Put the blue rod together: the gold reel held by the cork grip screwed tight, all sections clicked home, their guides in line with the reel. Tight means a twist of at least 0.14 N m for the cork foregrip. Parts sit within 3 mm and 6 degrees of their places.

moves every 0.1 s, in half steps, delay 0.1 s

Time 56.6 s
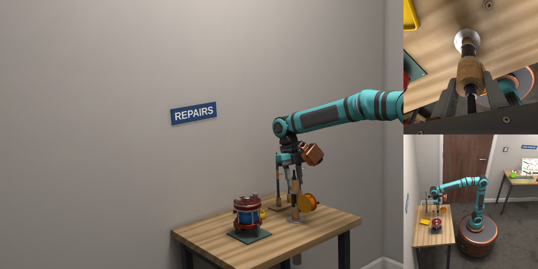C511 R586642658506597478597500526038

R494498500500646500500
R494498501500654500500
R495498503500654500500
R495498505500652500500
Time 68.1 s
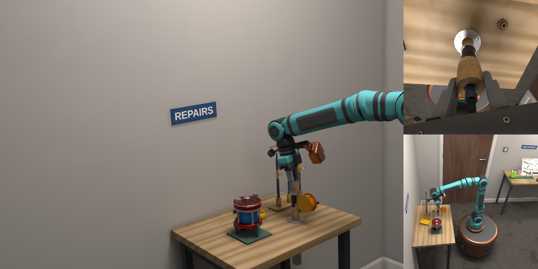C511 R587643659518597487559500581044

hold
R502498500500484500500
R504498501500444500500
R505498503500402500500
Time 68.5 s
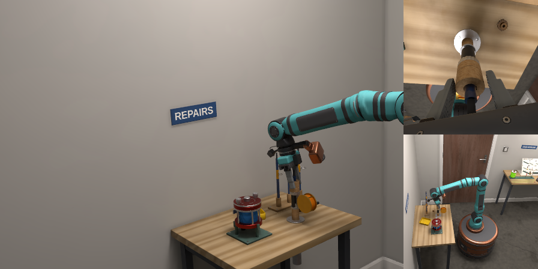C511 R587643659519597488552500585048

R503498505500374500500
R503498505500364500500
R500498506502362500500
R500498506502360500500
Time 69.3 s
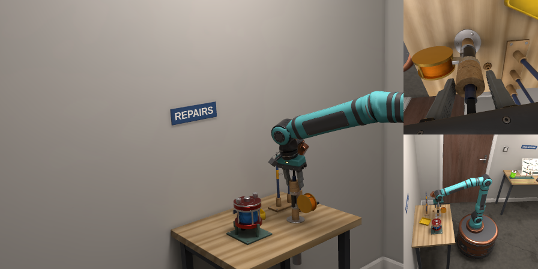C511 R587643661515598516425500566048

R494498501502366501500
R494498501500370502500
R494498500500374502500
R496498499500378502500
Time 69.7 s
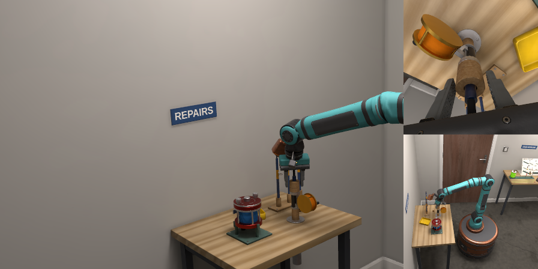C511 R585643662498598522401501489048

R497496497500408502500
R499496496502444501486
R500498498
hold
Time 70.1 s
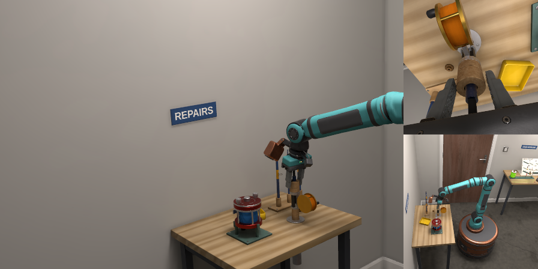C511 R585643662489597520413500450038

hold
R502500500500504500500
R502500500500532500500
R504500501500570500500
R506500500500602500500
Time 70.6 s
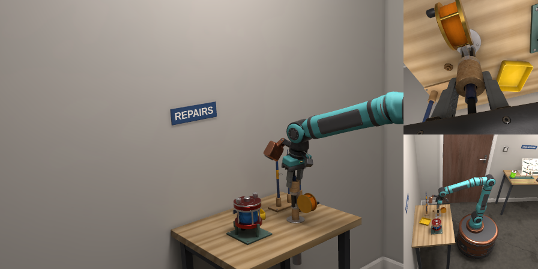C511 R585643662489597520412500452037

R508500500500620500500
R508500500500628500500
R510500498500632500500
R509500496500636502500
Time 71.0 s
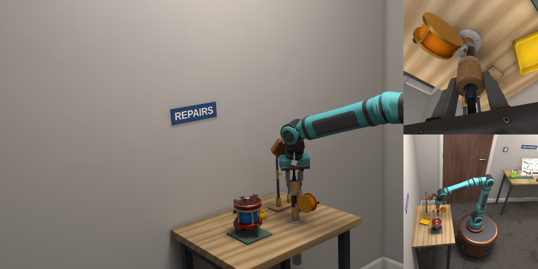C511 R586643662503597522400500510037

R509498496502640500500
R507498494502642500500
R506498492502644500500
R504498493502644500500
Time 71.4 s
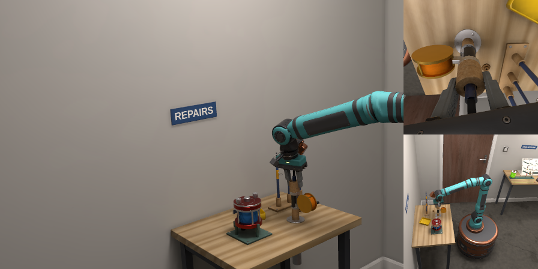C511 R587643661518598512442501581038

R504498491502644500500
R502498491500640500500
R500498492500622500500
R500500494500598500500
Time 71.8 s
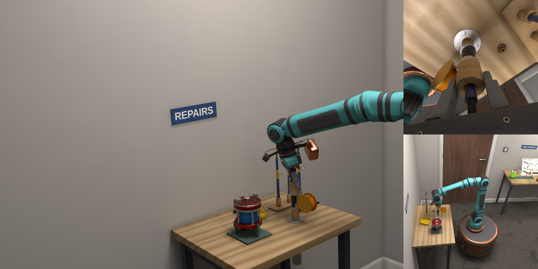C511 R587643660522598499506500600038

R501500496500570498500
R500498498500548500500
R501500498
R503500497500514500500
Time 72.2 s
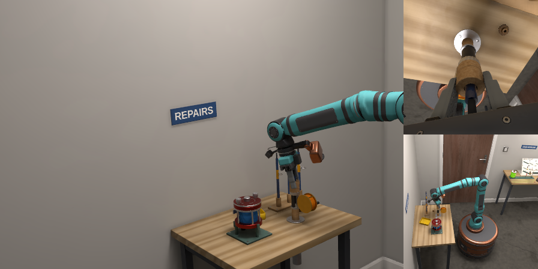C511 R587643659519597489551500586038

hold
hold
hold
R504500499500500500511
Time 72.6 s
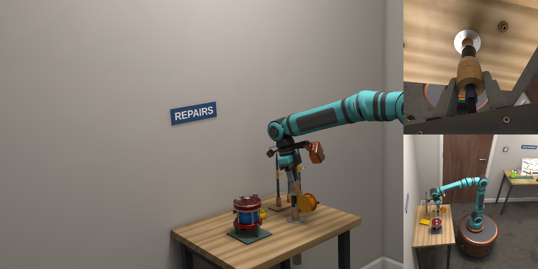C511 R587643659519597488554500584037

hold
hold
hold
R501496498500494500500
R502496500500472500500
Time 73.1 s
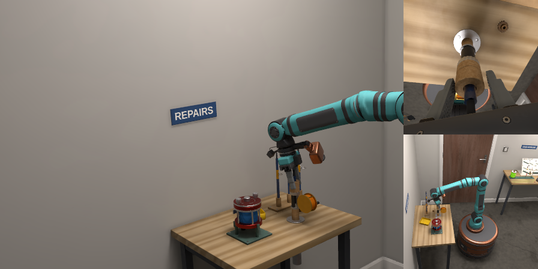C511 R587643659519597488554500584048

R502498501500448500500
R502498501500430500500
R502498501500430500500
R502498501500452500500
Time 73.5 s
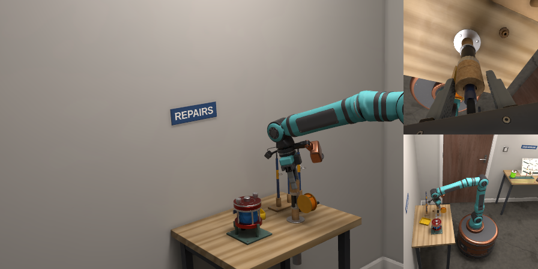C511 R587643660521597493530500595048

R502498500500474500480
hold
hold
hold
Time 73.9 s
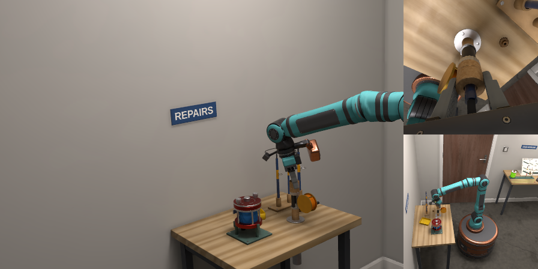C511 R587643660522597497514500599037

R502498500500502500500
R501498498500512500500
R501498498502526500500
R501498496502546500500
R501498496500562500500
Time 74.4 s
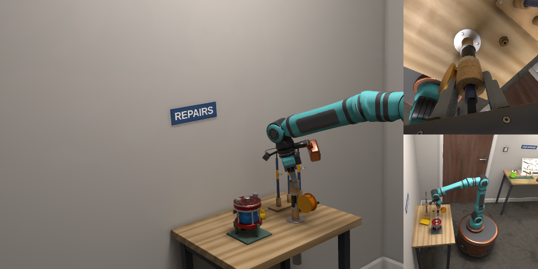C511 R587643660522597495522500598038

R499498496500560502500
R501498498500548500500
hold
hold
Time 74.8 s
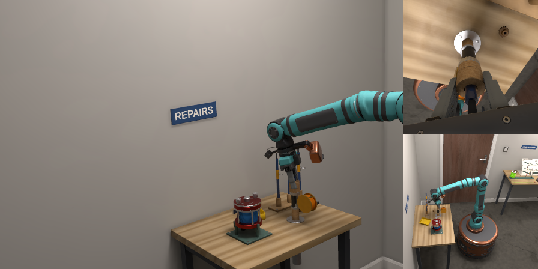C511 R587643660520598490546500589038

hold
hold
R503500497500504500523
hold
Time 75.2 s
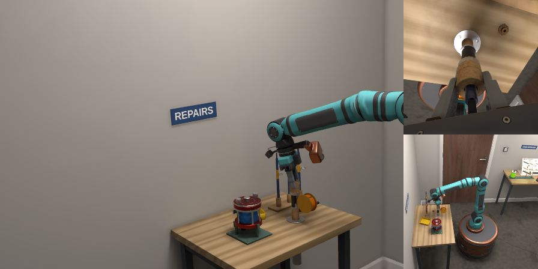C511 R587643659520597489549500587052

hold
hold
R502496500
R503482497498498500500
R505462497499496502500
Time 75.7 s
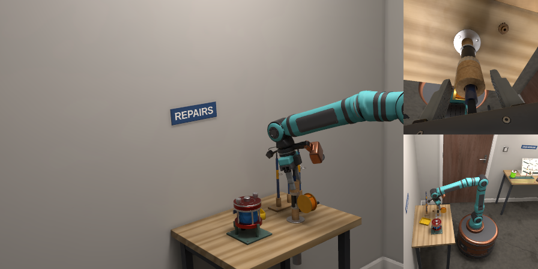C511 R587643659520597489550500587060

R520432491494486508500
R541410481488472517496
R564400476479450530500
R578402472474432544494
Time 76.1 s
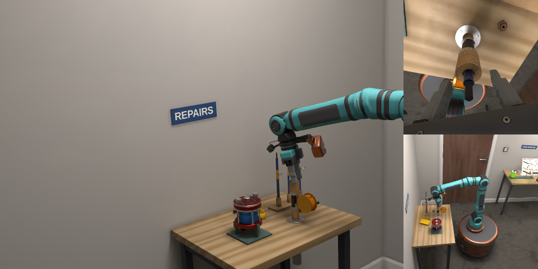C511 R590633658516598486542506591056

R585416478474420554500
R585434487480414561495
R581458502488412565500
R575478518495412569494
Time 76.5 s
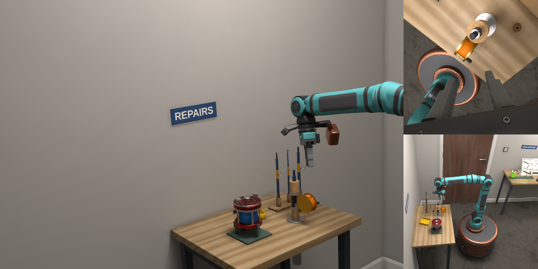C511 R602621655498597476503524597045

R562500534501414570500
R549514545508416572494
R536526553517418574500
R526532555523420577497
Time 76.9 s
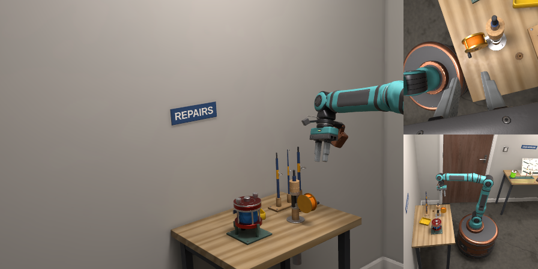C511 R613620660475591467449516584033

R519536557532424577500
R512538557540428577500
R506540558548432577500
R505540559555436577500
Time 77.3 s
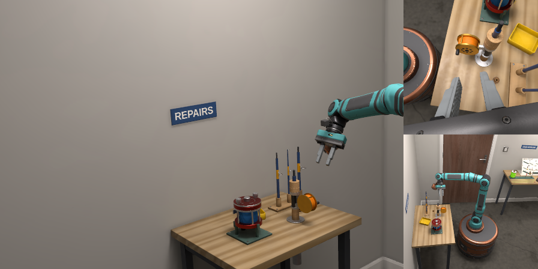C511 R616626670450579463418472550030

R503540559562442575500
R503542559568446574500
R501542562575452570500
R499542562581458566500
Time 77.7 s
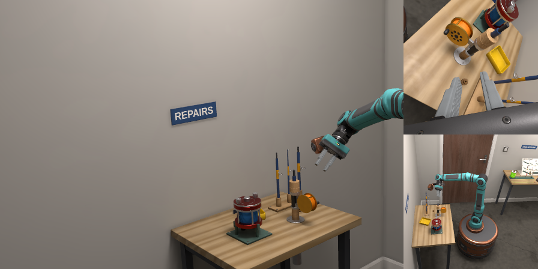C511 R616633680431565468430429506030

R498542565587464560500
R498542565593470557500
R496544565600476551500
R496544567604480544500
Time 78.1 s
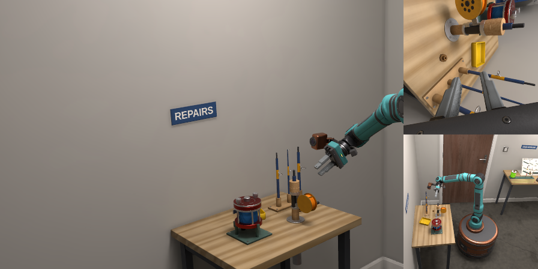C511 R616640690416550479461418457030

R494546567606486537500
R493544570609492530500
R486546567607496523500
R479542565603502517500
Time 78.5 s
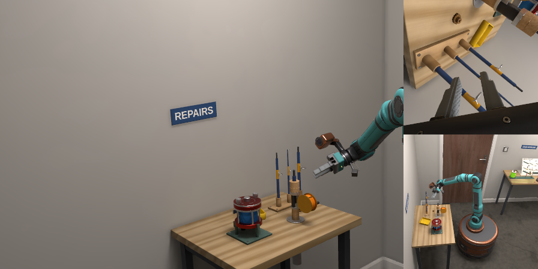C511 R615647700408539496481445419030

R474534552589504510500
R472524536569506505500
R476512518544504501500
hold
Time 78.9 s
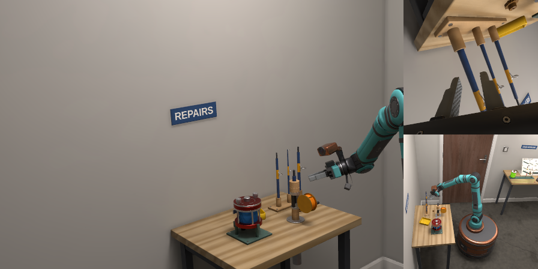C511 R611653710405527515482494402030

R494500501508502500500
hold
hold
hold
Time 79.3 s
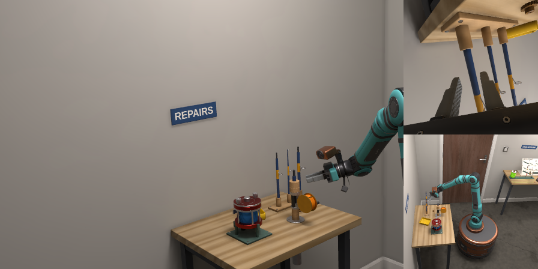C511 R610654711405526518481500402030

hold
hold
R497498497
hold
R497496497
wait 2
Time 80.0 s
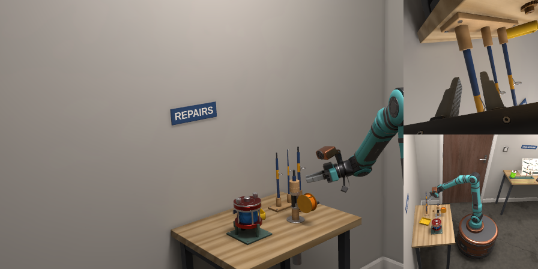C511 R609654711405526518481500402030

hold
R484502500
R470508503
R454512505
R448514507
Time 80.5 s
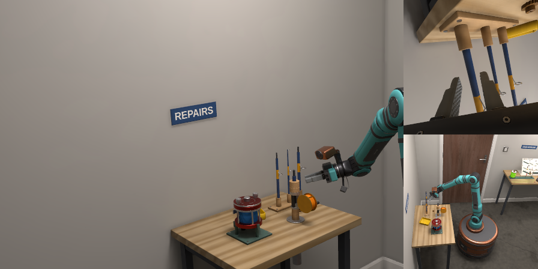C511 R607654711405526518481500402030

R449512509
R454510507
R470506503
R484502502
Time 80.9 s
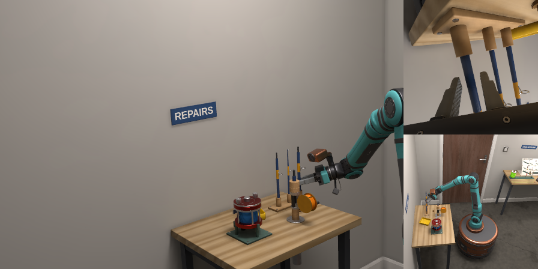C511 R599657712405526518481500402030

hold
hold
R500496498
R500496498500500500470
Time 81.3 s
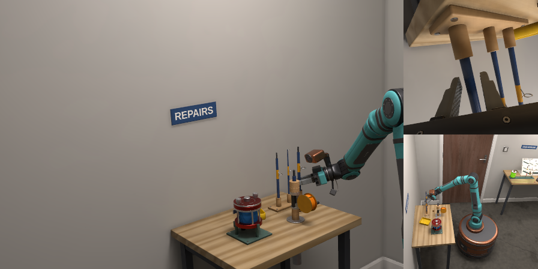C511 R598657713405526518481500402030

hold
hold
hold
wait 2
R500476498
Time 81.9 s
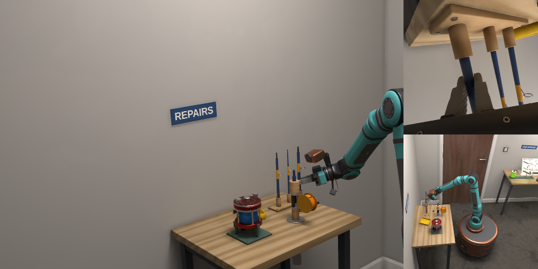C511 R597657713405526518481500402012

R501454496
R500426494
R502410485
R502398458
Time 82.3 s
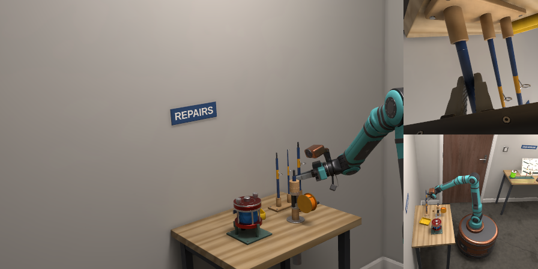C511 R598648712405526518481500402012

R502392425500498498500
R494392394
R484396378
R470402372500500498500
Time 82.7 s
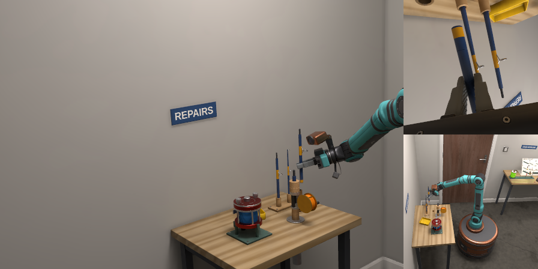C511 R598634701405527518482500402012

R458402373
R446402375
R439400381
R439400388500500502500
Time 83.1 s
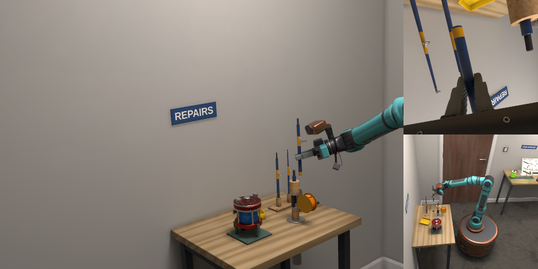C511 R590616679406528518481500402012

R443408395501500504500
R455436410
R469468427
R484492454
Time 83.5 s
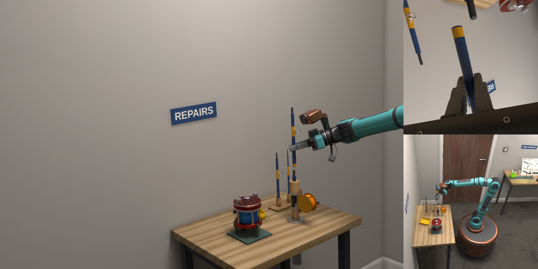C511 R582605664405526518481500402012

R494500477
hold
hold
hold
hold
